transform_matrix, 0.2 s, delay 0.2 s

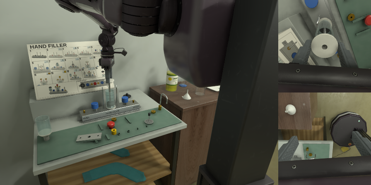R 420 -332 362, -1 0 -100, -96 -26 1, 110. L 556 242 209, 0 0 -100, -93 36 0, 53. Camera -404 382 531, 88 -28 -39, -31 -95 1
right matrix: 0.262 -0.965 -0.007 0.420 -0.965 -0.262 0.004 -0.332 -0.006 0.006 -1.000 0.362; gripper: 0.110
left matrix: -0.357 -0.934 0.000 0.556 -0.934 0.357 0.002 0.242 -0.002 0.001 -1.000 0.209; gripper: 0.053

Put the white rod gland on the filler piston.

right matrix: 0.263 -0.965 -0.007 0.420 -0.965 -0.263 0.004 -0.332 -0.006 0.006 -1.000 0.362
left matrix: -0.357 -0.934 0.001 0.555 -0.934 0.357 0.001 0.243 -0.002 -0.001 -1.000 0.175; gripper: 0.047
